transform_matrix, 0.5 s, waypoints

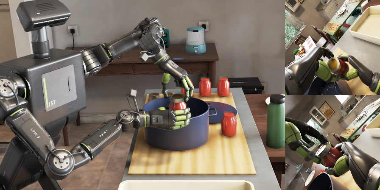R 468 266 1025, 15 99 -7, 99 -15 5, 49, tips 16 13 124, 21 77 125, 4 77 125, -12 80 121, -27 85 110. L 462 246 1085, 0 1 -100, -98 -21 0, 65, tips 15 -7 124, 23 -87 125, 6 -87 125, -10 -40 66, -21 -39 60. Base. Camera 1293 -1065 1634, -57 75 -33, 81 59 -5
right matrix: -0.040 0.988 0.151 0.468 0.079 -0.148 0.986 0.266 0.996 0.052 -0.072 1.025; gripper: 0.049; thumb: 0.016 0.013 0.124; index: 0.021 0.077 0.125; middle: 0.004 0.077 0.125; ring: -0.012 0.080 0.121; little: -0.027 0.085 0.110
left matrix: 0.214 -0.977 -0.002 0.462 -0.977 -0.214 0.015 0.246 -0.015 -0.002 -1.000 1.085; gripper: 0.065; thumb: 0.015 -0.007 0.124; index: 0.023 -0.087 0.125; middle: 0.006 -0.087 0.125; ring: -0.010 -0.040 0.066; little: -0.021 -0.039 0.060
base: 0.000 0.000 0.000

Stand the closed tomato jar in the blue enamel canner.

right matrix: -0.040 0.988 0.151 0.468 0.082 -0.147 0.986 0.266 0.996 0.052 -0.075 1.026; gripper: 0.034; thumb: 0.018 0.046 0.117; index: 0.020 0.059 0.122; middle: 0.005 0.067 0.122; ring: -0.012 0.074 0.120; little: -0.028 0.086 0.110
left matrix: 0.947 -0.322 -0.001 0.464 -0.322 -0.947 0.014 0.246 -0.005 -0.013 -1.000 1.085; gripper: 0.064
